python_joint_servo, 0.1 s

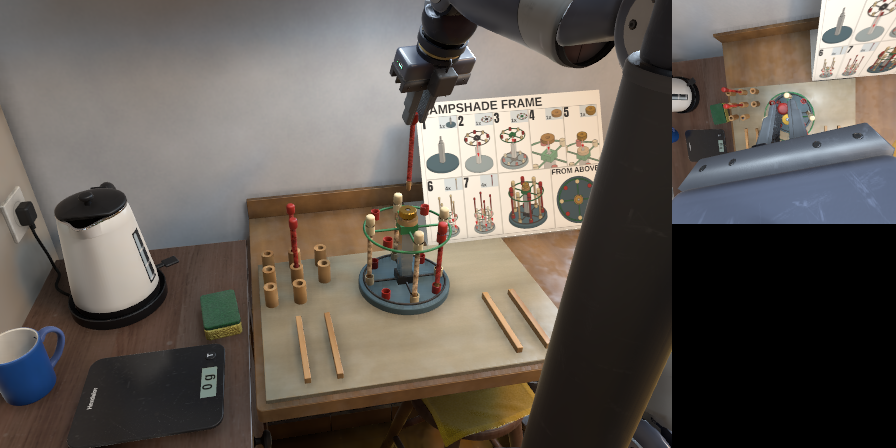R joints -27 22 65 1 68 -2, 540 250 332, 37 21 -90, 48 -87 -1, 14. Torso joints 472. Base. Camera -265 261 623, 84 13 -53, 14 -99 -2
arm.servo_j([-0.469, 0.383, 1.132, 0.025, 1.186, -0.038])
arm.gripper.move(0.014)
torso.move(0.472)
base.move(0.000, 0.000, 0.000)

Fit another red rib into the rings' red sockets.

arm.servo_j([-0.418, 0.393, 1.162, 0.021, 1.147, -0.028])
arm.gripper.move(0.000)
